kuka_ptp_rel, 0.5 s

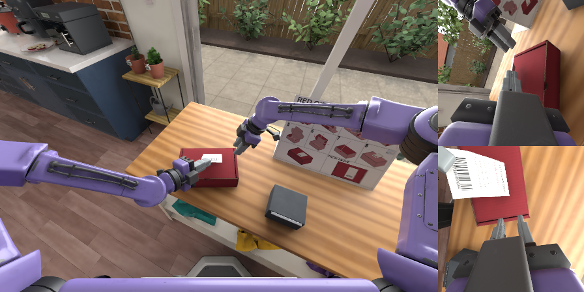R joints 116 32 53 94 -35 -59 -33, 538 -75 139, 3 38 -93, 100 1 4, 29. L joints 124 44 32 139 -38 48 -136, 454 46 163, 68 -65 -34, -45 0 -89, 0. Torso joints 733. Base. Head 0 50. Camera 127 0 644, 64 0 -77, 0 -100 0

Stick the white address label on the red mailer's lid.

R: PTP_REL {A1 -0.07, A2 -0.06, A3 0.01, A4 -0.09, A5 0.01, A6 0.03, A7 -0.04}
L: PTP_REL {A1 -7.51, A2 -2.14, A3 0.36, A4 -3.98, A5 -5.08, A6 3.30, A7 0.89}
L: GRIP(0.3)
